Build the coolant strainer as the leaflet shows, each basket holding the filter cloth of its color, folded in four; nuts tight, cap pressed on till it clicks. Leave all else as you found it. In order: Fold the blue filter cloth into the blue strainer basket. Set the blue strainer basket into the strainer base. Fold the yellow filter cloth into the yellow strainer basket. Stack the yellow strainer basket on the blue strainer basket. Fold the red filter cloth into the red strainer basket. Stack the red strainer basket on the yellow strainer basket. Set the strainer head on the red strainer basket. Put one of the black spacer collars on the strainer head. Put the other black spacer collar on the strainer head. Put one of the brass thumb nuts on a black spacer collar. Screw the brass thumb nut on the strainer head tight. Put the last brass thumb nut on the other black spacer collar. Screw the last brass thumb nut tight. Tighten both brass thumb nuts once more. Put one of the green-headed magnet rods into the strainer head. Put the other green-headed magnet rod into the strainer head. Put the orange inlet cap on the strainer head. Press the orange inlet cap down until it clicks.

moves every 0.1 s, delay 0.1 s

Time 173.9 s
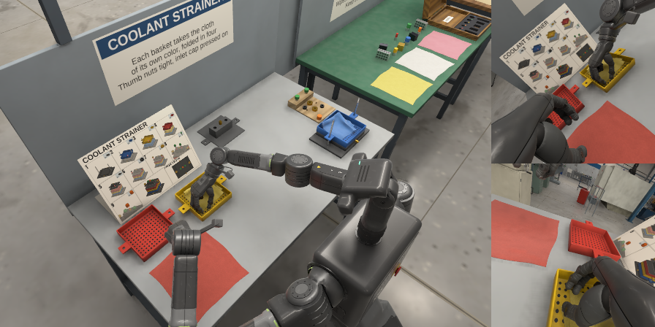C548 R461790451507595471414491450018t515530624i524564626m506563625r490540566l479539559e549737455 L455755394508600505553500415042t515482624i524425625m506424625r490459566l479461560e469736298

R503505500i500499500
R502505500500502499500t500506499i500496499m500497500r500500499
R501504499500504499500t501512497i499493498m500494498r500500497l500500498
R501504499500504500500t501516495i499492497m499492497l500500497
R501503499500504500500i499493498r500500497
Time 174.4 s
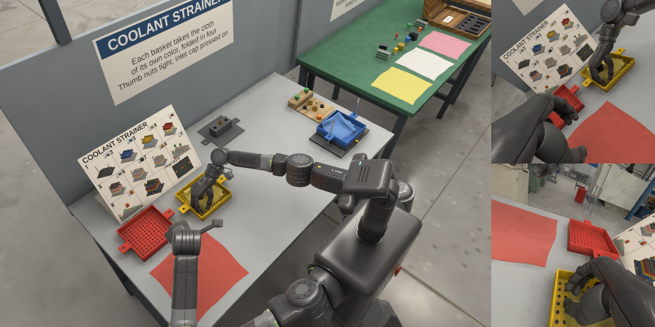C548 R461790451507595470412492453006t516538622i523559624m506559623r490540564l479539558e550737456 L455755393508600505553500415042t515482624i524425625m506424625r490459566l479461560e469736298

R501502499500505500500m500497500r500500497l501501497
R501502499500505500500r500500497
R502501499500505500500t500503499m500499501r500500497l501501498e507500511
R501501499500505499500t499490504i501503502m500505504r500500505l500499504
R501501499500505499500t499493504i501500502m500502504
